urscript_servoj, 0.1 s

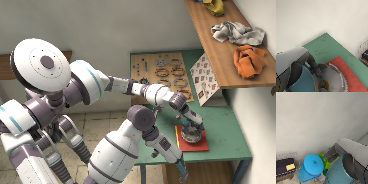R joints 108 14 -58 105 52 -114 70, 686 100 458, 0 1 -100, 100 0 0, 119, tips 21 -14 152, 30 130 154, 6 130 155. L joints 10 45 23 119 33 -83 45, 545 566 71, 3 -14 -99, -78 -62 7, 19, tips 24 -28 133, 26 -81 135, 9 -55 81. Torso joints 474. Base. Camera 959 -336 1351, -50 52 -69, 75 66 -4
servoj([1.8911, 0.2512, -1.0162, 1.8286, 0.9026, -1.9829, 1.2255]) # right
rq_move(0) # right
set_thumb([0.021, -0.014, 0.152]) # right
set_index([0.030, 0.130, 0.154]) # right
set_middle([0.006, 0.130, 0.155]) # right
servoj([0.1697, 0.7916, 0.3978, 2.0743, 0.5825, -1.4467, 0.7884]) # left
rq_move(214) # left
set_thumb([0.024, -0.028, 0.133]) # left
set_index([0.026, -0.081, 0.135]) # left
set_middle([0.009, -0.055, 0.081]) # left
set_torso([0.474])
set_base([0.000, 0.000, 0.0000])

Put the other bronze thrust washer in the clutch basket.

servoj([0.1729, 0.7977, 0.4048, 2.0820, 0.5894, -1.4581, 0.7901]) # left
rq_move(210) # left
set_index([0.026, -0.084, 0.135]) # left
set_middle([0.009, -0.055, 0.087]) # left
